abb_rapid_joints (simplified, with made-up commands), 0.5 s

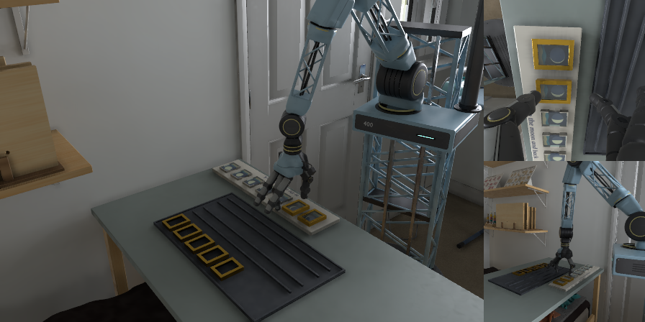R joints 6 37 -17 133 43 15 -46, 489 -169 76, 0 0 -100, 96 -28 0, 92, tips 0 -56 178, 30 125 157, 0 59 183, -30 124 157. Torso joints 576. Base. Camera 1634 594 882, -68 -59 -43, -64 77 -3
MoveAbsJ [6.1,37.3,-17.3,132.7,42.7,15.3,-45.7], v10, fine, tool0;
g_MoveTo 92.2;
Set_thumb [0.0,-56.0,177.8];
Set_index [30.3,124.6,156.7];
Set_middle [0.0,59.5,183.1];
Set_ring [-30.3,124.5,157.2];
Set_torso [576.3];
Set_base [0.0,0.0,0.0];

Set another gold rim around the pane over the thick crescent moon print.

MoveAbsJ [-5.2,43.8,-26.3,115.3,37.7,29.5,-32.6], v300, fine, tool0;
g_MoveTo 89.8;
Set_thumb [0.0,-57.4,176.4];
Set_index [30.3,124.4,157.3];
Set_middle [0.0,55.9,178.4];
Set_ring [-30.3,125.3,156.5];
Set_torso [577.1];
Set_base [-0.2,0.0,0.0];
